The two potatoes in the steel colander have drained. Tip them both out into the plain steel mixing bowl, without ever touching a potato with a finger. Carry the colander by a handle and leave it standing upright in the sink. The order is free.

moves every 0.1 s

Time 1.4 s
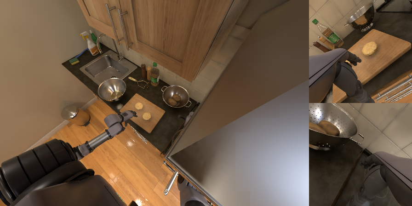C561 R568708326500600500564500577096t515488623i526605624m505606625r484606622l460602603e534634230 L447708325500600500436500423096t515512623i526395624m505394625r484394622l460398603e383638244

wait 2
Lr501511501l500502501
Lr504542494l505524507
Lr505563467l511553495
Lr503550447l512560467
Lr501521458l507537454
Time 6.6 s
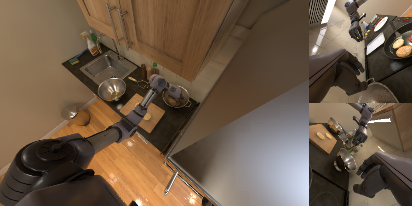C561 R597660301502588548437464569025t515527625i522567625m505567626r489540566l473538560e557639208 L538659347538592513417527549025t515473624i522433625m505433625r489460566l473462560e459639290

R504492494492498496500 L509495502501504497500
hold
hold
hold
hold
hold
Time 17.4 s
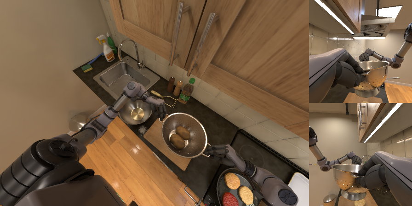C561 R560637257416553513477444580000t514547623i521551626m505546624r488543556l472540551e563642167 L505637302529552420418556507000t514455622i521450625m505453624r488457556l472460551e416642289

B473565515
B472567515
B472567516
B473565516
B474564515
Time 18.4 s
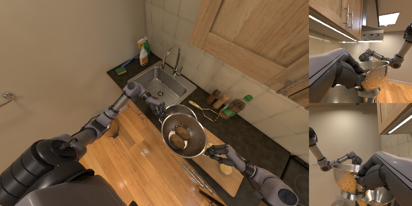C561 R560637257416553513477444580000t514547623i521551626m505546624r488543556l472540551e563642167 L505637302529552420418556507000t514455622i521450625m505453624r488457556l472460551e416642289

B488531507
B491523506
B494515504
hold
hold
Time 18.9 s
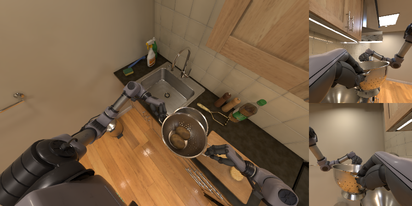C561 R560637257416552513478444580000t514547623i521551626m505546624r488543556l472540551e564642167 L505637302529552420418556507000t514455622i521450625m505453624r488457556l472460551e416642289

hold
hold
hold
hold
R501499500498500502500 L500499501498500502500
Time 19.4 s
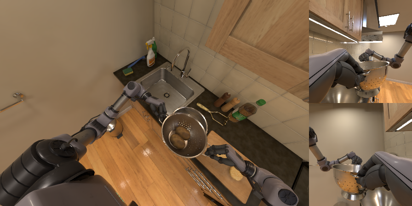C561 R560637257416553513477444580000t514547623i521551626m505546624r488543556l472540551e563642167 L505637302529552420418556507000t514455622i521450625m505453624r488457556l472460551e416642289

R501499501495500504500 L501499501495500504500
R502499502491500507500 L502499501491500507500
R502500502488500509500 L502500502489500509500
R502500502487500511500 L502500502487500511500
R502500502485500512500 L502500503485500512500
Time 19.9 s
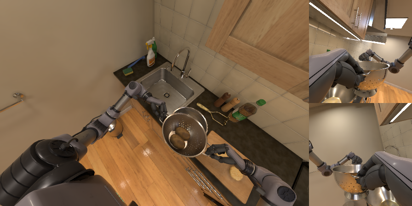C561 R560637257409542505484456588000t514547623i521551626m505546624r488543556l472540551e563642169 L506637302522542412411545499000t514454622i521450625m505453624r488457556l472460551e418642289

R503500502485500512500 L503500503485500513500
R504500503485500512500m500484489 L503500503485500513500
R504500503485500512500 L503500502485500512500
R503500503484501512500 L503500503485500512500
R503501503484501512500 L503500504485500513500
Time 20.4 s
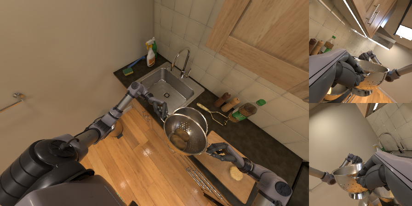C561 R561636258402520496492479597000t514547623i521550625m505546624r488543556l472540551e563643172 L507636303515520403403522490000t513454622i521450625m505452624r488457556l472460551e422643289

R503502503484500513500 L503501504485500513500
R503502504485500513500 L503502504485500512500
R504503504485501512500 L503503504485500512500
R504503504484501512500 L504504504485500513500
R504504505484500513500m500483489 L504504505485500513500
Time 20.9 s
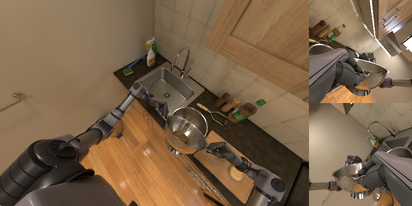C561 R563637260400496495494506600000t513547623i521550625m505547624r488543556l472540551e562644174 L509637305513495401401495488000t513454622i521450625m505452624r488457556l472460551e425644288

R505504506484500513500 L504504506485499513500
R505504507484500512500 L505504507485499513500
R506504507484501512500 L506505507485500513500
R507505508484501512500 L507505508485500512500
R508507509484500513500 L507505509485500513500
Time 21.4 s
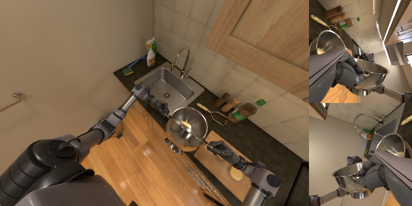C561 R566638263404474499491529595000t513547623i521550625m505547624r488543556l472540551e561644178 L511639308516474405404472491000t513453622i521450625m505452624r488457556l472460551e428644288

R508507510484500512500 L508506510485500513500
R509506511483500512500 L509506511484500513500
R510505511483501512500 L509505511484500513500
R509505510484501513500 L509504511485500513500
R509505511484500513500 L509504512485500513500
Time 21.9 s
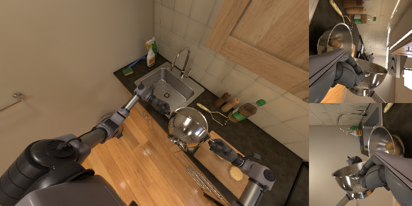C561 R571641269413451511480553583000t513547623i521550625m505547624r488543556l472540551e562643183 L517641315526451417415448504000t513453622i521450625m505452624r488457556l472460551e433644290

R510504512484500512500 L509503512485500512500
R510503512484500512500 L509503512486500512500
R510503511485500512500 L510503512486500512500
R509502511487500510500 L509502511488499511500
R508501509490500507500 L507501509491499508500
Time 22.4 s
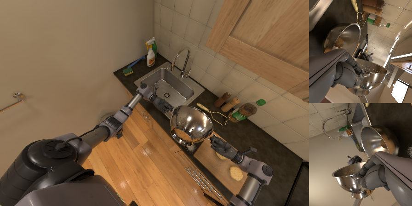C561 R576642276426438525467566567000t513547623i521550625m505547624r488543556l472540551e563642188 L522642321538438431428434520000t513453622i521450625m505452624r488457556l472460551e437642292

R505500506492500505500 L504501506494500506500
L503500504
L501500501499500501500
hold
R501500500
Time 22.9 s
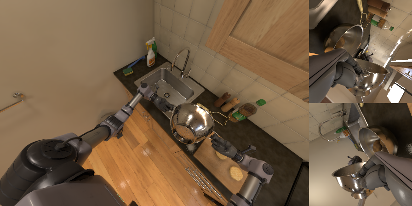C561 R578642278428436529464569563000t513547623i521550625m505547624r488543556l472540551e564641189 L523643323541436435431431524000t513453622i521450625m505452624r488457556l472460551e439642293

hold
Li498521489
L499499500
R499499498501500499500 L498499499502500499500
R497498496504500496500 L497498497504500497500
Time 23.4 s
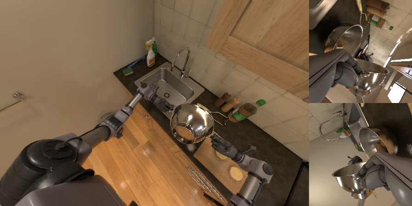C561 R577642277428437528465568564000t513547623i521550625m505547624r488543556l472540551e564641189 L523642322540437434430432522000t513453622i521450625m505452624r488457556l472460551e438642293

R495497494507500493500 L495497494508500494500
R494495492510500491500 L493495492511500491500
R492494490513500489500 L492494491514500489500
R492494489514500488500 L491494490515500488500
R492494489514500488500 L491494490515500487500
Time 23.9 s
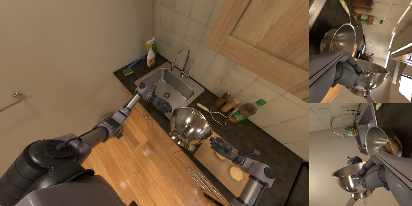C561 R573640272417447515477558578000t513547623i521550625m505547624r488543556l472540551e563643185 L519640317530447421418443508000t513453622i521450625m505452624r488457556l472460551e435643291

R492494490514499488500 L492494490515500487500
R492493490515499487500 L492493490516500488500
R492493489515500487500 L491493490516500488500
R492494489515500488500 L491493489515500487500
R492494490514500488500 L491493489515500487500
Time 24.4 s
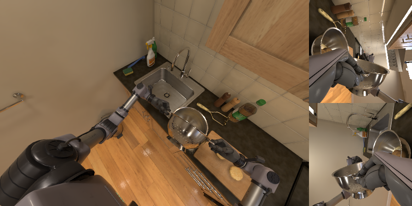C561 R568637266406465502488538592000t513547623i521550625m505547624r488543556l472540551e562643180 L514638311519465408407463494000t513453622i521451625m505452624r488457556l472460551e430644289

R493494490514500488500 L492494490515500488500
R492494490515500487500 L492494491515500488500
R493494491515500488500m500483488 L493495492515501488500
R494495492514500488500 L493495493515500488500
R495497493514500488500 L494496494515500488500i498520490
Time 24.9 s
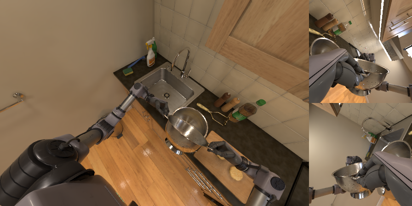C561 R564636261401486496494516599000t514547623i521550625m505547624r488543556l472540551e562643175 L510636307514486402402485488000t513453622i521451625m505452624r488457556l472460551e426644289

R495497494514500488500 L495497494515500488500
R496498496515500488500 L495498496515500487500
R496498496515500487500 L495499496515500487500
R496499496515500487500 L496499496515500488500
R497499496515500488500 L497498496515500488500
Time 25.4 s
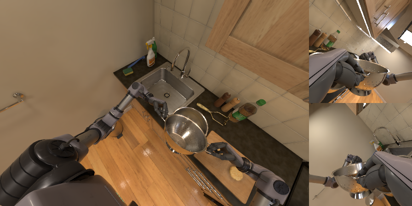C561 R561636259401514495493486599000t514547623i521550625m505547624r488543556l472540551e562643173 L507636304514513402402514488000t513453622i521450625m505452624r488457556l472460551e422643289

R498499496515500488500 L497499497515500488500
R497498497515500488500 L496499497516500488500
R497499497514500488500 L496499497515500488500
R497499497515500487500 L497499498515500487500
R498499498515500487500 L498499498515500487500
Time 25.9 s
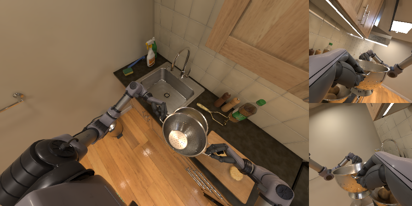C561 R560636257407537502487462591000t514547623i521551625m505547624r488543556l472540551e563643170 L506637302520536409408539496000t513453622i521450625m505452624r488457556l472460551e419643289

R499499498515500488500 L498499498515500488500
R499499498514500489500 L498499499514500489500
R499499498513500490500 L499499499513500490500
R500499500510500492500 L499499500510500492500
R500500500506500495500m500484489 L499499500506500494500
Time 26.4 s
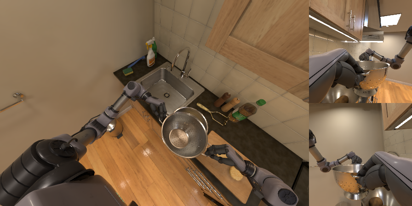C561 R560637257415552512478446581000t514547623i521551625m505547624r488543556l472540551e563642167 L505637302528552419417555506000t513453622i521450625m505452624r488457556l472460551e416642289

R500500500503500497500 L500500500503500497500
L500500500
hold
hold
B502501501
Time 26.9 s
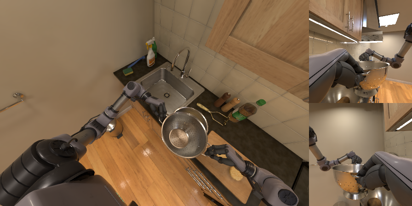C561 R560637257416553513477445580000t514547623i521551625m505547624r488543556l472540551e563642167 L505637302529553420418556507000t513453622i521450625m505452624r488457556l472460551e415642289

B509505505
B518510511
B528517517
B537522523
B544527527
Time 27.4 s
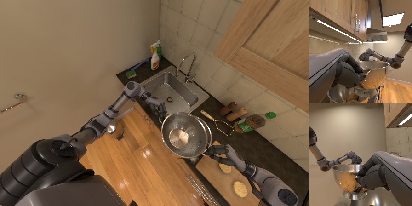C561 R560637257416553513478445580000t514547623i521551625m505547624r488543556l472540551e562642163 L505637302529553420418556507000t513453622i521450625m505452624r488457556l472460551e416642287

B550531530
B554534533
B557536536
B558536536
B559536536
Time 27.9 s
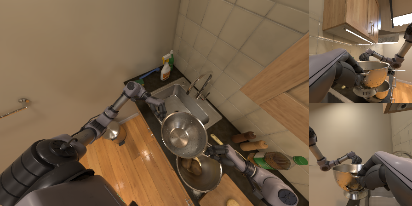C561 R560637257416553513477445580000t514547623i521551625m505547624r488543556l472540551e562642162 L505637302529553420418556507000t513453622i521450625m505452624r488457556l472460551e416642286

B556534534
B551532532
B546529529
B539524525
B530518519
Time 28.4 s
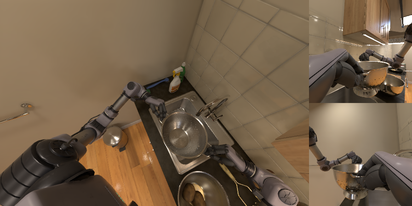C561 R560637257416553513477445580000t514547623i521551625m505547624r488543556l472540551e563642167 L505637302529553420418556507000t513453622i521450625m505452624r488457556l472460551e415642289

B521513513
B512507507
hold
hold
hold
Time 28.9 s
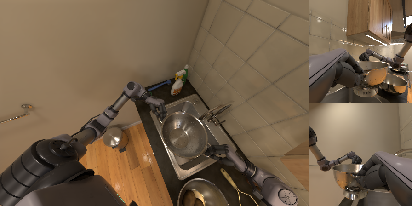C561 R560637257416553513477445580000t514547623i521551625m505547624r488543556l472540551e563642167 L505637302529552420418556507000t513453622i521450625m505452624r488457556l472460551e415642289

hold
hold
hold
R500502501500499498500 L500502501503501500500
R500505502501498495500 L499505502506502499500
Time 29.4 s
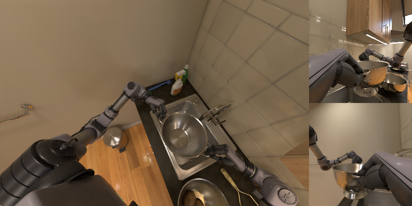C561 R560638257417555512476445580000t514547623i521551625m505547624r488543556l472540551e563642167 L505638302528555421418556509000t513453622i521450625m505452624r488457556l472460551e416642289

R500510503504496490500 L499510502510503498500
R499514504505495487500 L499514503513504498500
R499517505506494485500 L498516504516505498500
R499518506506494483500 L498517505519505498500
R500519506506494481500 L498519504520504498500
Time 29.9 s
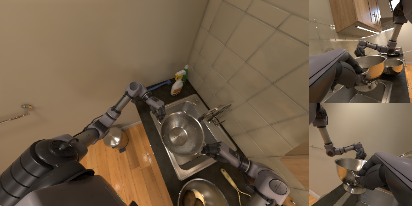C561 R560647259432573511454447571000t514547623i521551625m505547624r488543556l472540551e560645175 L504647305526573437422554531000t514453622i521451625m505452624r488457556l472460551e419643288

R500519505506494481500 L499520504519504498500
R500520506507495481500 L498520505519503498500
R499520507507496482500 L498520506519502498500
R499521507506497482500 L498521506520502498500
R502521507506497481500 L500521507520501498500
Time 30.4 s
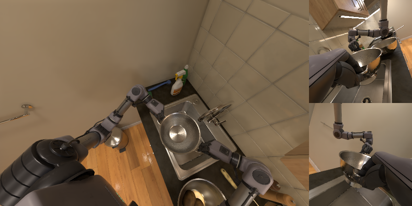C561 R560657263456588516435457562000t514547623i521551626m505547624r488543556l472540551e551648183 L504658308526588461425544549000t514453622i521450625m505452624r488457556l472460551e422646284

R506520510507498481500 L505520509520500497500
R510518512508499482500 L510517511520500497500i498522489
R516517515508499481500 L515517514520499497500
R520517517508500482500 L518518515519498497500
R524520520508501482500 L523521518519498497500
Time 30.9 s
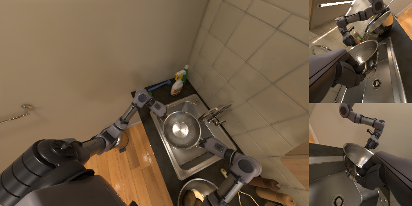C561 R569669271489595529421474556000t514547623i521552626m505546624r488543556l472540551e542650190 L511669316532595497426527562000t514453622i521449626m505452624r488457556l472460551e431650275

R527526520508501483500 L525525519518498498500i498522489
R525533518505501487500 L524533519513498499500
R521540515501501493500 L520540516507498501500
R516543512497501498500 L515543513502499503500
R514544509495501500500 L512543511499499504500
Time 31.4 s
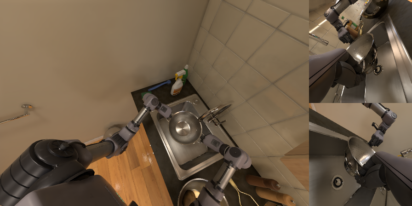C561 R580689280503595531419484556000t514548623i521552626m505547624r488543556l472540551e542649198 L522689325531594511425517563000t514453622i521449626m505452624r488457556l472460551e446651270

R511543507495501501500 L510543509497499505500
R509542505495501502500 L508541507497500505500
R507539504495500503500 L506538506497500504500
R506536503496500503500 L504536505496499503500
R504533502496501502500 L502534504496499503500
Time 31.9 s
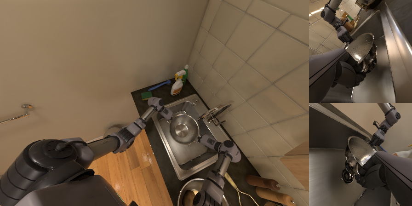C561 R584708282499597524419486557000t514548623i521552626m505547624r488543556l472540551e549643207 L525708327524597506423515562000t514453622i521449626m505452624r488457556l472460551e455647276

R503530500497501502500 L501530503497500502500
R502522499498500502500 L499522502498500502500
R501516499 L499516501
R501510499499501501500 L499510501
R501506500 L499506501
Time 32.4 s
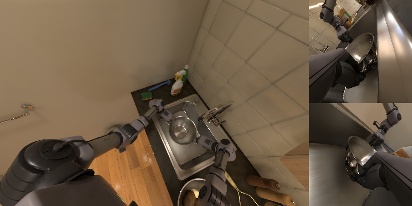C561 R584720282497598520420486558000t514548623i521552626m505547624r488543556l472540551e554638214 L525720327521598503423515562000t514453622i521449626m505452624r488457556l472460551e460643282

hold
L499500501499500500500
hold
hold
R501500499t504525487i499483493m500488493 L498500502t505477488i499517493m500512493
R502499499t501509497i500494498m500496498 L498499502t502492497i500506498m500504498
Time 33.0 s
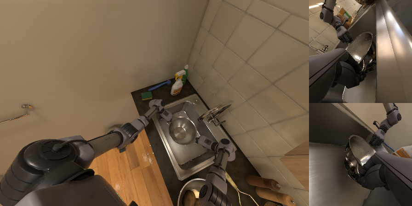C561 R584721282497598520420486558000t514548623i521553626m505547624r488543556l472540551e555637215 L525721328521598502423515562000t514453622i521448626m505452624r488457556l472460551e460642283

R502498498t500499500i500500499m500501500 L498498502t500501500i500501500m500499500
R502496498i500499500 L497496501i500501500
R501495498t499499499i500499499m500500499 L497495501t499500500i500499500
R501494499t499498500i500498499m500500499 L498494501t499500499i500498500m500500499
R501493498t498497500i500501499m500502499 L499492501t499503500i500498500m500498500
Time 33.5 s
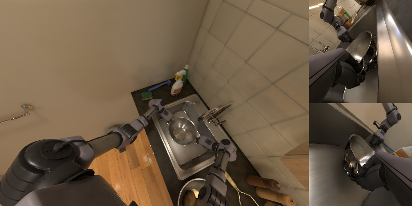C561 R584719281497598520420486558000t516545623i521556627m505548624r488543556l472540551e554638213 L525719328521598503423515562000t515454622i521443627m505449625r488457556l472460551e459643282

R501492498t499493501i500504498m500508501r500499503l500499502 L498491501t499509501i500496498m500492500r500501503l500501502
R500489499t499488501i501508496m500512501r500498506l500499504 L498489500t499514502i501492497m500489500r500501505l500501504
R500484500t499487502i501513497m500512501r500497507l500499504 L499485500t500512502i501492497m500490500r500501505l500501504
R500478500i501508498m500508500r500498506l500499505 L500478500i500496500m500494500r500501505l500501505
R500473500i500501501m500504500r500499504l500499504 L500473500t501503501m500498500r500501505l500501504
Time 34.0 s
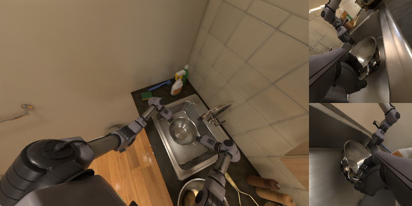C561 R584712281497598520420486559017t515533624i522567624m505562625r489540563l473539555e551641209 L524712328521598503423515562018t514468624i522435624m505437625r488459562l473461556e457645279

R500470500t500498500i500496501m500501500l500499504 L500470500i500502501r500501504l500501504
R500470500r500500502 L500470500m500501500
R500481500r500500501 L500480500
R500493500
hold
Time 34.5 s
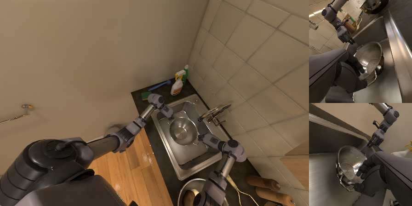C561 R584700281497598520420486559018t515531624i522564625m505564625r489540566l473538559e549643207 L524700328521598502423515562018t515470625i522437625m505437625r489460566l473462560e455647277

hold
R499491500t500497500i500502500m500502500 L500491499t500502500i500498500m500498500
R497480500t500494500i501506500m500506500 L498479499t500505500i500495500m500495500
R493467498t500491500i501509500m500509500 L493466497t500508500i501492500m500492500
R488458496t501489500i501510500m500510500 L488457495t500510500i501490500m500490500
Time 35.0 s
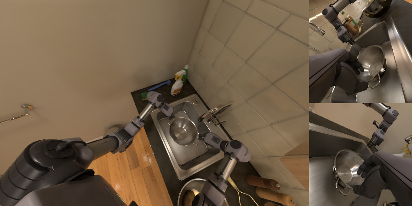C561 R582690280497598520420486559032t515524624i523571625m505571625r489540566l473538559e548645205 L522690327521598503423515562030t515476625i523430625m505431625r489460566l473462560e453647276

R481455493t501489500i501510500m500511500 L482455492t500511500i501489500m500489500
R477459491t500489500i501511500m500511500 L478459491t500511500i501489500m500489500
R478467492t500489500i501511500m500511500 L478468491t500512500i501489500m500489500
R484478494t500489500i501511500m500511500 L484479493t500512500i501489500m500489500
R492489497t500488500i501511500m500511500 L492489496t500512500i501489500m500489500
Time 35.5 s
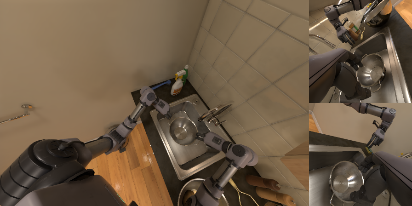C561 R573673277497598520420486559067t515506624i524588625m505588625r489540566l473538559e540648202 L513673323521598503423515562066t515493625i524413625m505413625r489460566l473462560e443649275

R497496499t500488500i501511500m500511500 L497496498499500500500t500511500i501490500m500489500
Rt500489500i501509500m500511500 L500500500t500511500i501490500m500489500
Rt500489499i501510500m500511500 Lt500511499i501491500m500489500
Rt500491498i501508499m500509500 Lt500510498i501490499m500490500
Ri501505499
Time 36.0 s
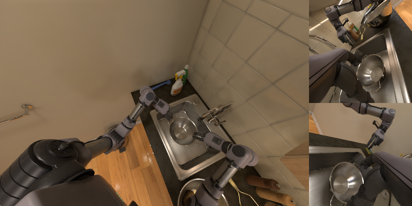C561 R572673277497598520420485559096t515489623i526603625m505605625r489540566l473538559e540648202 L513672323521598502423516561096t515511624i526396625m505396626r489460566l473462560e442649276

hold
Rt500499500
hold
hold
hold
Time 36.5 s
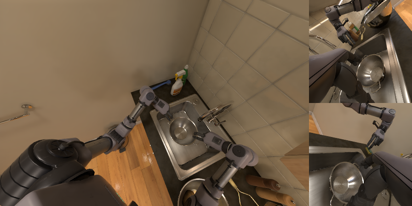C561 R572673277497598520420485559096t515487623i526604625m505606625r489540566l473538559e540648202 L513672323521598502423516561096t515512623i526394624m505394626r489460566l473462560e442649276

hold
hold
hold
hold
hold
